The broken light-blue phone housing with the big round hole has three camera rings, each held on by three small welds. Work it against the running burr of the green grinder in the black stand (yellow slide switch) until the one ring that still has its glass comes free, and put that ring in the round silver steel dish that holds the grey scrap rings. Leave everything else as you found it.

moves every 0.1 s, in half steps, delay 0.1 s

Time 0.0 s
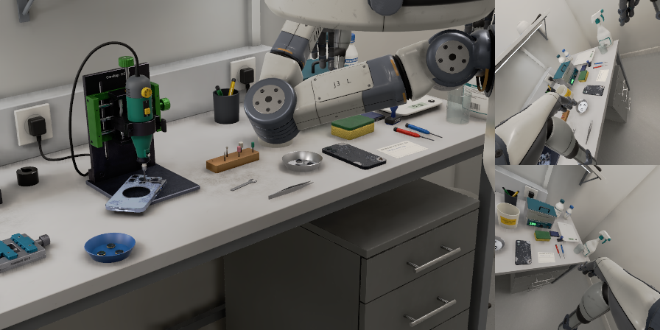C521 R606593641500600501510500599096t515488623i521606624m504606625r487607622l472604602e670552603 L537601619499600500489500401096t515512623i521394624m504394625r487393622l472396602e506597553

hold
R500504500 L500504500
R500514500e500514500 L500514500e500514500
R500528500e500528500 L500528500e499528501
R500540500e500540500 L500540500e500540500
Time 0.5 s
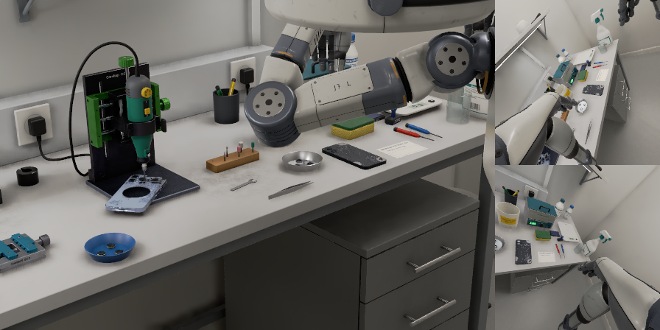C521 R606595641500600501510500599096t515488623i521606624m504606625r487607622l472604602e670553604 L537603619499600500489500401096t515512623i521394624m504394625r487393622l472396602e506598553

R500548500e501544501 L500548500e501546499
R500552500e501548501 L500552500e501550496
R500550500e501546501 L500548500e501548499
R500542500e500542500 L500542500e500542500
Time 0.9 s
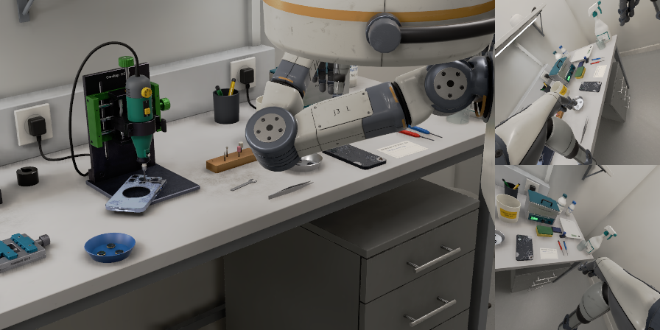C521 R606606641500600500510500599096t515488623i521606624m504606625r487607622l472604602e670562604 L537614619499600500489500401096t515512623i521394624m504394625r487393622l472396602e506608552

R500540500e500542500 L500542500e500542500
R500538500e500540500 L500540500e500540500
R500540500e500540500 L500540500e500540500
R500538500e500540500 L500538500e499538501
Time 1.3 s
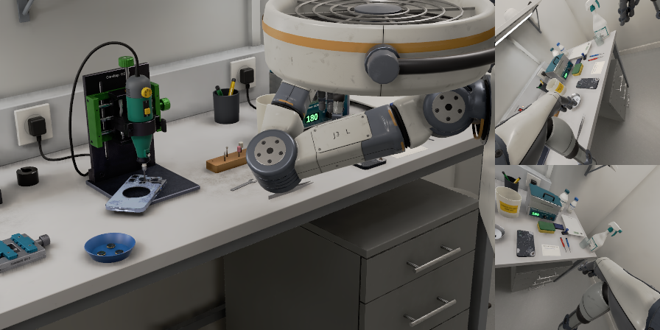C521 R606615641500600500510500599096t515488623i521606624m504606625r487607622l472604602e670572604 L537623619499600500489500401096t515512623i521394624m504394625r487393622l472396602e506617552

R500542500e500542500 L500542500e500542500
R500538500e500538500 L500538500e499538501
R500540500e500540500 L500540500e500540500
R500536500e499538499 L500534500e499536501
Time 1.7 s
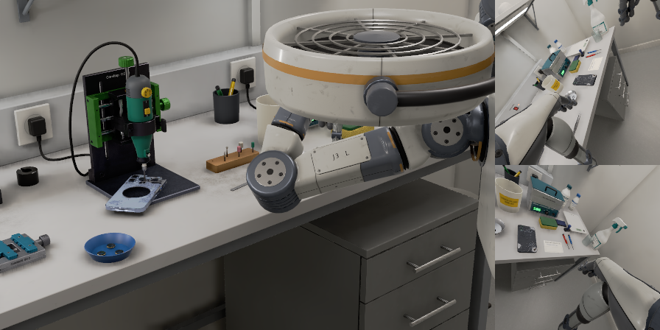C521 R606624641500600501510500599096t515488623i521606624m504606625r487607622l472604602e670580604 L537631619499600500489500401096t515512623i521394624m504394625r487393622l472396602e506626552

R500526500e499532499 L500524500e497528506
L500512500
L500502500
hold
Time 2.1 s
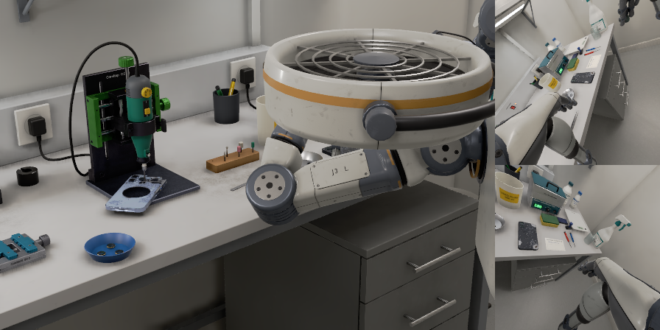C521 R606628641500600501510499599096t515488623i521606624m504606625r487607622l472604602e670587603 L537636619499600500489500401096t515512623i521394624m504394625r487393622l472396602e506632553

hold
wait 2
Lr500501500
Li501500500m501500500r500518501l500505503
Li502500500r501547490l503533506
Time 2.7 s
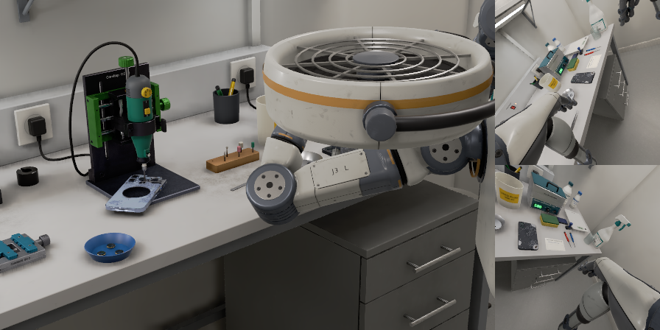C521 R606628641500600501510500599096t515488623i521606624m504606625r487607622l472604602e670586603 L537636619499600500489500401096t515512623i521394624m504394625r487394622l472396602e506631553

Lm502500500r502563461l507560489
Li502500500r502545449l507558460
Lr501518457l502530454
Lr501502480l501506472
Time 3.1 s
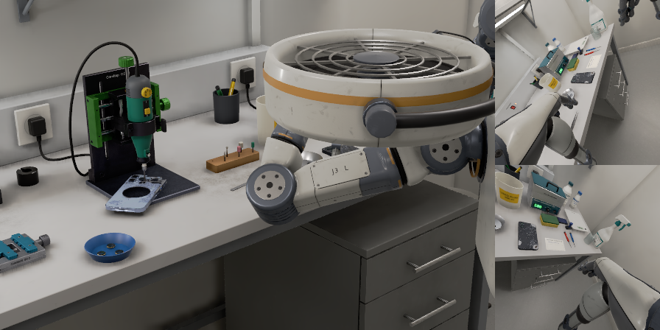C521 R606628641500600501510500599096t515488623i521606624m504606625r487607622l472604602e670587604 L537636619499600500489500401096t515512623i523395624m506394625r489459579l478462580e506631553

Ll501499491
L497500500r500500498l501500498
L487500499504496501500l501500498
L472502497511490503500r500500499l500500498
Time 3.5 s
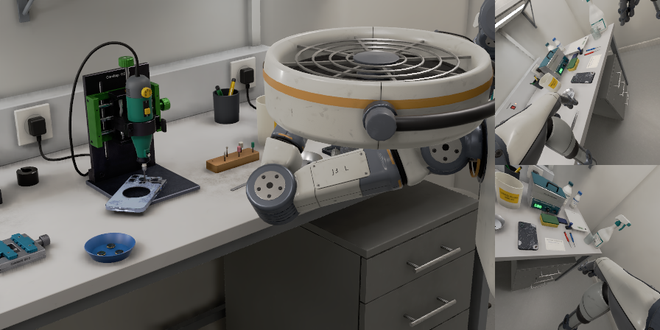C521 R606628641500600501510500599096t515488623i521606624m504606625r487607622l472604602e670587604 L537636619499600500489500401096t515512623i524395624m506394625r490460567l479461563e506632553

L456502496517486506500
L442502496521482507500l500500498
L436502496523480508500
L432504494525478508500
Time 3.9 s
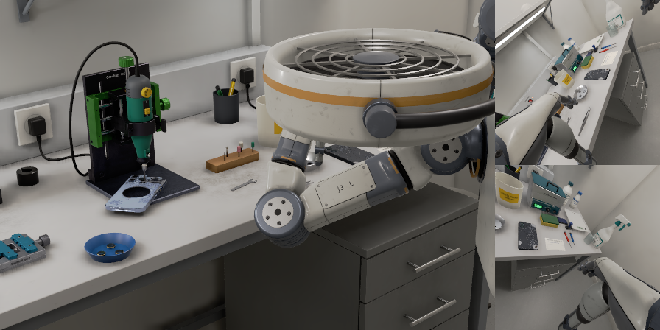C521 R606628641500600500510500599096t515488623i521606624m504606625r487607622l472604602e670587604 L526636619495599514500514401096t515512623i524395624m506394625r490460566l479461561e509640549

L429504494525476508500
L429504494525476508500
L429504494524476510500
L429504494525476511500e535540473
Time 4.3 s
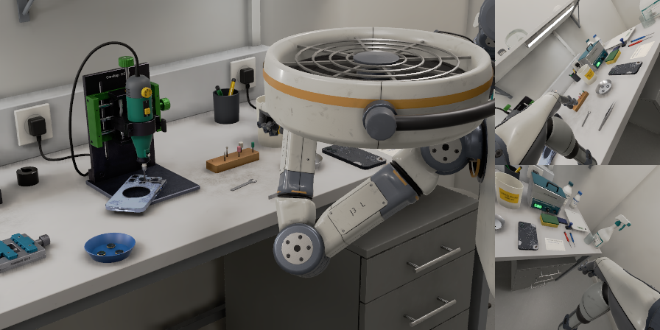C521 R606628641500600500510500599096t515488623i521606624m504606625r487607622l472604602e670587604 L511636618484594531515533407096t515512623i524395624m506394625r490460566l479461560e517652543

L431504496527478510500
L431504496525478508500
L431504496525478508500
L431504496525476508500
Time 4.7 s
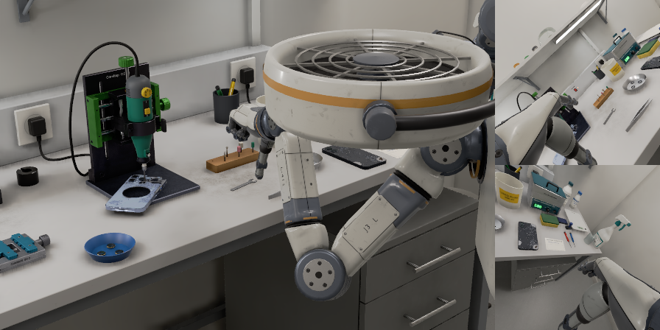C521 R606628641500600501510500599096t515488623i521606624m504606625r487607622l472604602e670587603 L495636618472585544527551419096t515512623i524395624m506394625r490460566l479461560e525660538

L431504496527476510500
L432504497527478510500
L432506497525478508500
L429506497525476508500
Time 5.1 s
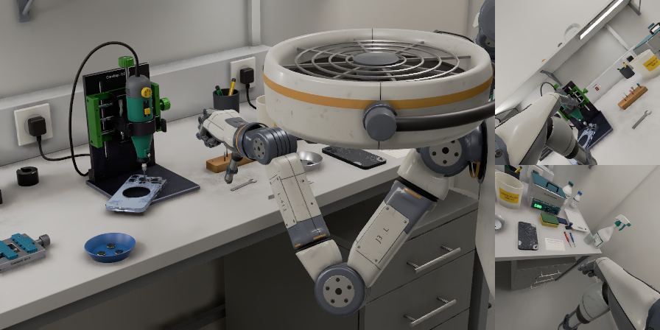C521 R606628641500600501510500599096t515488623i521606624m504606625r487607622l472604602e670587603 L479637618458573554535568436096t515512623i524395624m506394625r490460566l479461560e533667539

L435504497525478508500
L443504497523480508500
L456504499517484506500
L469502500511490503500
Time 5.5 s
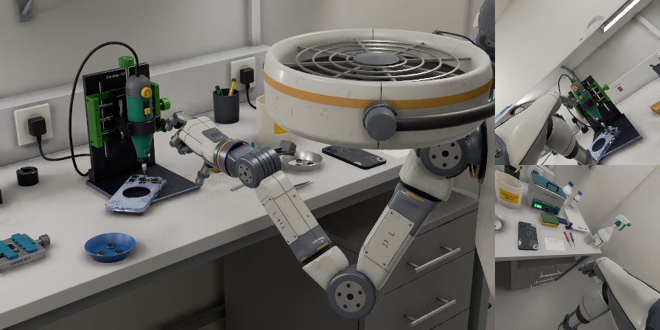C521 R606628641500600501510500599096t515488623i521606624m504606625r487607622l472604602e670587603 L466637617446560558540580454096t515512623i524395624m506394625r490460566l479461560e538671544

L483502500506494503500
hold
hold
hold
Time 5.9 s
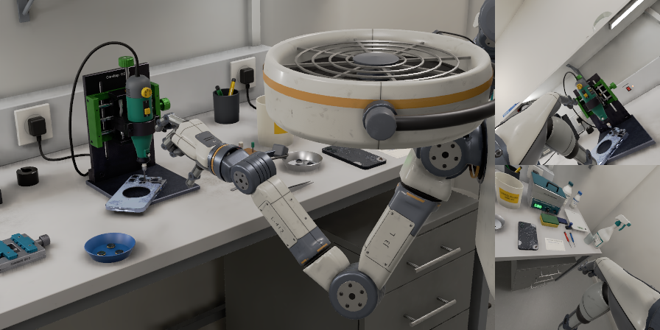C521 R606628641500600501510500599096t515488623i521606624m504606625r487607622l472604602e670587603 L462637617443557558540582459096t515512623i524395624m506394625r490460566l479461560e540672547

L489500520
L476504538
L469506551
L468506555
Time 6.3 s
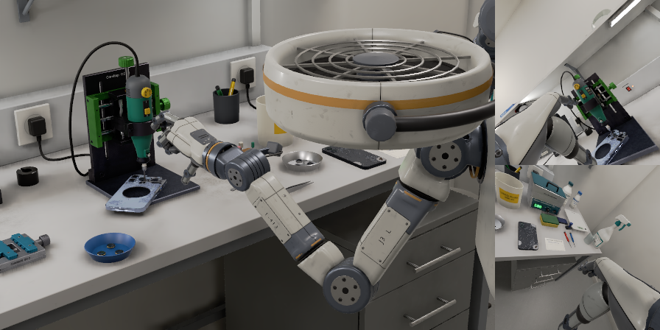C521 R606628641500600501510500599096t515488623i521606624m504606625r487607622l472604602e670587603 L459638623443557558540582459096t515512623i524395624m506394625r490460566l479461560e538671549

L472504548
L476504538
L483502525501500499500
L489500517
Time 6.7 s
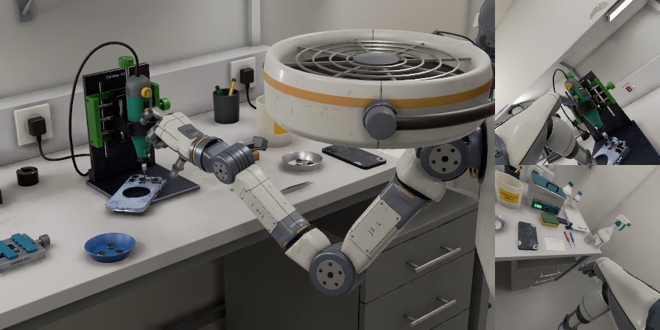C521 R606628641500600501510499599096t515488623i521606624m504606625r487607622l472604602e670587603 L453639632443557558540582459096t515512623i524395624m506394625r490460566l479461560e533668557

L490498513
L493496510
L494490506
L496490504i500497499
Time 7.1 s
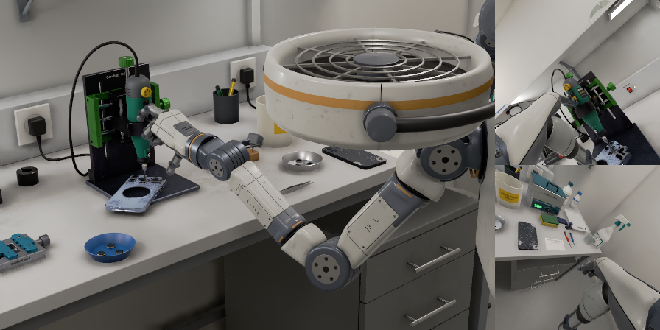C521 R606628641500600501510499599096t515488623i521606624m504606625r487607622l472604602e670587603 L451638634443557559540582459096t515512623i524398625m506394625r490460566l479461560e531667559

L497488503i500494498
L497484503i500492497
L499482501i500490497
L500482500i500487496
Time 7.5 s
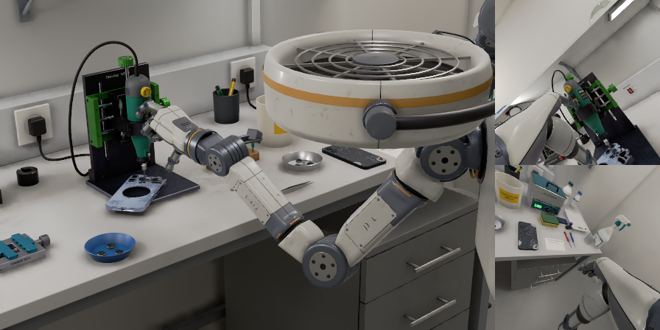C521 R606628641500600501510500599096t515488623i521606624m504606625r487607622l472604602e670587603 L451636635443558559540582459096t515512623i523404627m506394625r490460566l479461560e530666560

L506484492
L508494483i501486494
L511496480i501486494
L511498483i501487494
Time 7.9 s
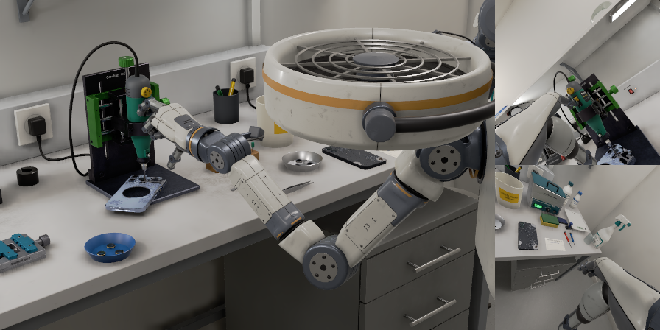C521 R606628641500600500510500599096t515488623i521606624m504606625r487607622l472604602e670587603 L452635633443558559540582459096t515512623i524394624m506394625r490460566l479461560e530666559

L507504490i500499500
Li500503501
Li500505502
hold
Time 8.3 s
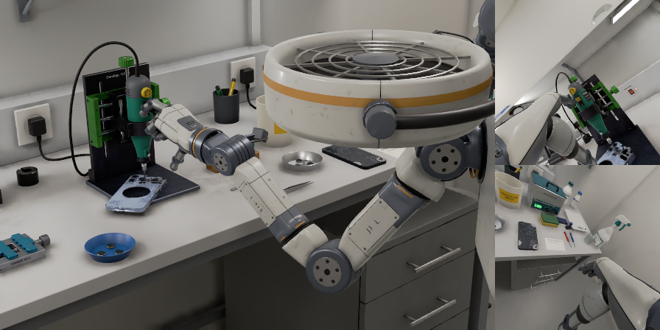C521 R606628641500600501510500599096t515488623i521606624m504606625r487607622l472604602e670587603 L454634631443557559540582459096t515512623i524392623m506394625r490460566l479461560e531667558

hold
hold
hold
hold
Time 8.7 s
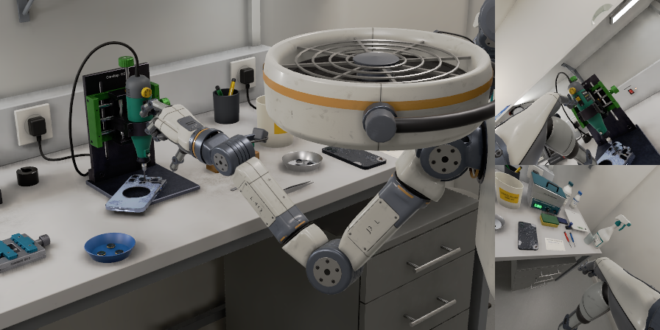C521 R606628641500600501510500599096t515488623i521606624m504606625r487607622l472604602e670587603 L454634631443557559540582459096t515512623i524394624m506394625r490460566l479461560e531667558

hold
L497504480
L494510460499498499500
L489516458496494490500
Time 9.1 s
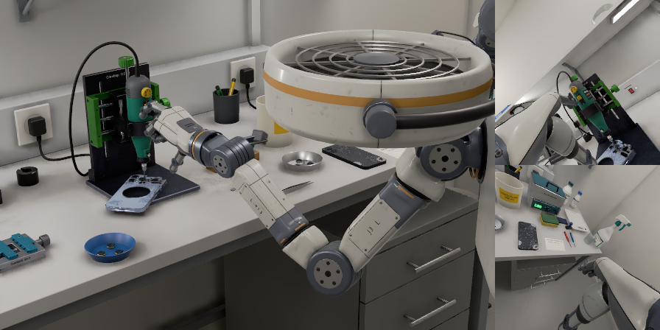C521 R606628641500600500510500599096t515488623i521606624m504606625r487607622l472604602e670587603 L453635628443558558541582459096t515512623i524394624m506394625r490460566l479461560e531667556

L483518472491490480500
L480518486489486475500
L479518496489484472500
L480518500487484470500
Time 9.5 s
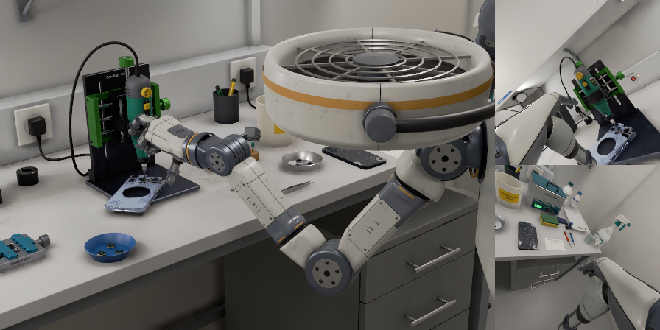C521 R606628641500600501510500599096t515488623i521606624m504606625r487607622l472604602e670587603 L450640622448569550556572458096t515512623i524394624m506394625r490460566l479461560e531667556

L479518501487484470500
L477516500489484469500
L479516499489484472500
L479516501489484472500
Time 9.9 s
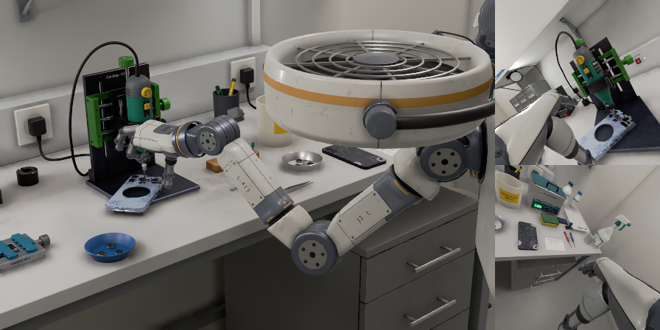C521 R606628641500600501510500599096t515488623i521606624m504606625r487607622l472604602e670587603 L445644622460584538575553461096t515512623i524394624m506394625r490460566l479461560e525661563

L479518501487484470500
L479518501487484470500
L479518501489484472500
L479518501489484472500
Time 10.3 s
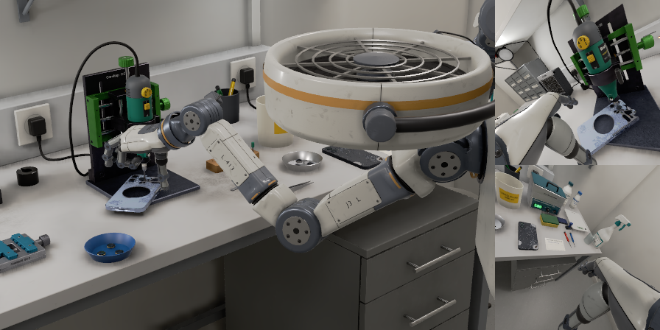C521 R606628641500600501510499599096t515488623i521606624m504606625r487607622l472604602e670587603 L441648621476594525589532467096t515512623i524394624m506394625r490460566l479461560e519653568

L479518501487484470500
L479516501489486472500
L482514501491488477500
L487512501494490483500
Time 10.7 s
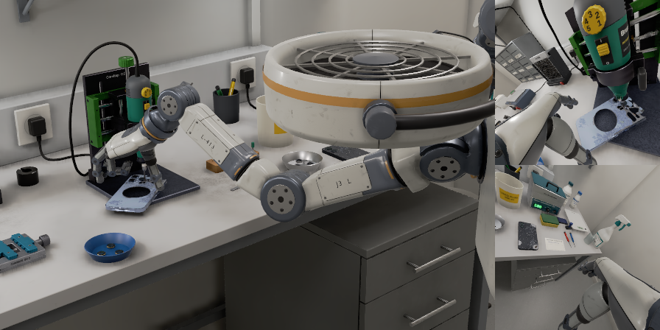C521 R606628641500600501510499599096t515488623i521606624m504606625r487607622l472604602e670587603 L437652621494599515597510476096t515512623i524394624m506394625r490460566l479461560e513640572

L490508499496492487500
L494504500
L499502501499500499500
hold
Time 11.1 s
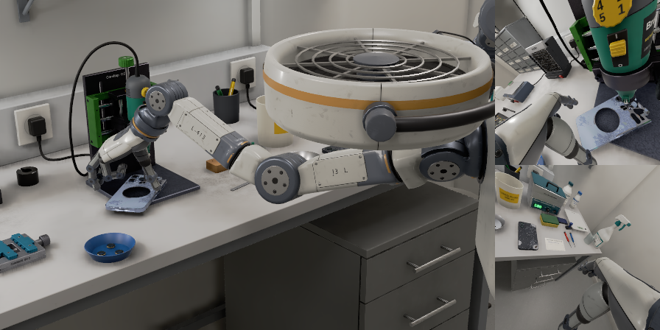C521 R606628641500600501510500599096t515488623i521606624m504606625r487607622l472604602e670587603 L435654620501599513598502481096t515512623i524394624m506394625r490460566l479461560e511633574

L500500500
hold
hold
L500500500
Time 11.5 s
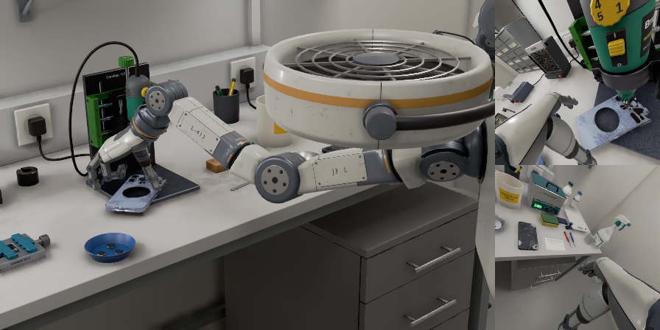C521 R606628641500600501510500599096t515488623i521606624m504606625r487607622l472604602e670587603 L435654620501599512598502481096t515512623i524394624m506394625r490460566l479461560e510633574

hold
hold
hold
hold
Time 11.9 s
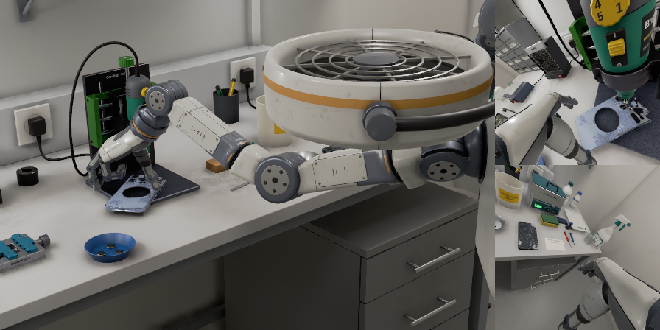C521 R606628641500600501510500599096t515488623i521606624m504606625r487607622l472604602e670587603 L435654620501599512598502480096t515512623i524394624m506394625r490460566l479461560e510633574

hold
hold
hold
hold
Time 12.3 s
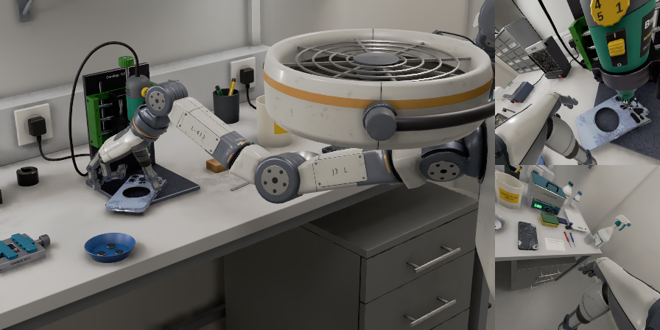C521 R606628641500600501510500599096t515488623i521606624m504606625r487607622l472604602e670587603 L435654620501599512598502480096t515512623i524394624m506394625r490460566l479461560e510633574

hold
hold
hold
hold
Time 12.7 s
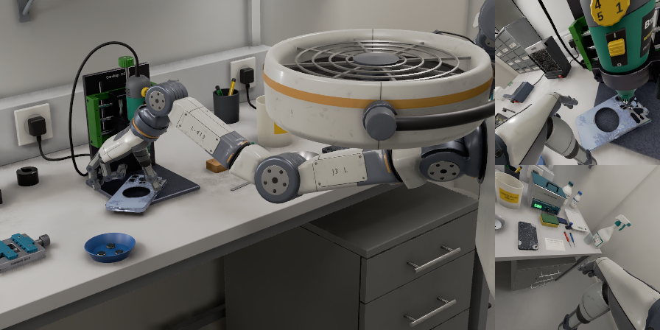C521 R606628641500600501510500599096t515488623i521606624m504606625r487607622l472604602e670587603 L435654620501599512598502480096t515512623i524394624m506394625r490460566l479461560e510633574

hold
hold
hold
hold
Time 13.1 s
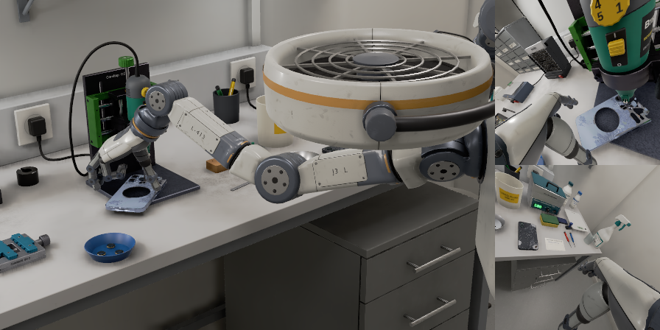C521 R606628641500600501510500599096t515488623i521606624m504606625r487607622l472604602e670587603 L435654620501599512598502480096t515512623i524394624m506394625r490460566l479461560e510633574

hold
hold
hold
hold
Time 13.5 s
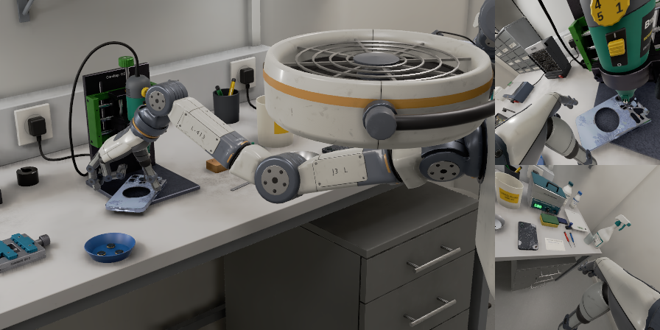C521 R606628641500600501510500599096t515488623i521606624m504606625r487607622l472604602e670587603 L435654620501599512598502480096t515512623i524394624m506394625r490460566l479461560e510633574

hold
L496516499500502500500t500497501i500503501m500503500
L490534499500504500500t500495502i500505502r500500499
L492540500500506500500t500497501i500503501r500500499
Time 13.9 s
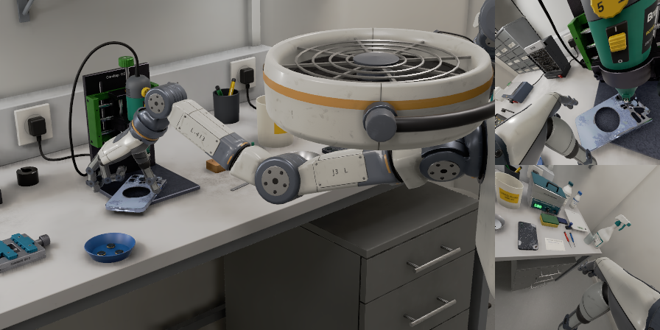C521 R606628641500600501510500599096t515488623i521606624m504606625r487607622l472604602e670587603 L435656620501599512598502479096t515511623i524396625m506395625r490460566l479461560e511633574

L494532500t500493502i500504501m500504500l500499499
L496526499t500501500i500499500m500501500r500500501
L499524499r500500501
Ll501500500
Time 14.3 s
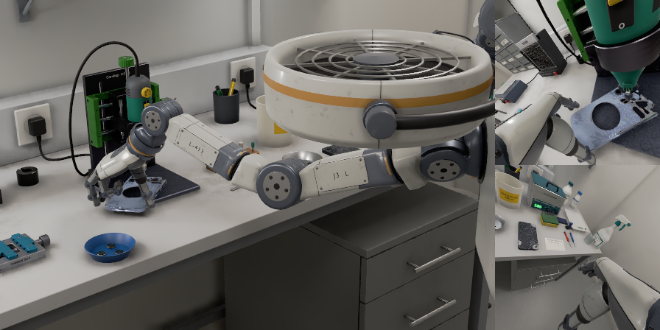C521 R606628641500600501510500599096t515488623i521606624m504606625r487607622l472604602e670587603 L433663620501599512597502477092t515507625i524401626m506398625r490460566l478461559e511635573

L500504500m500499500
hold
Lt500494500i500502499m500505500
Li500502500
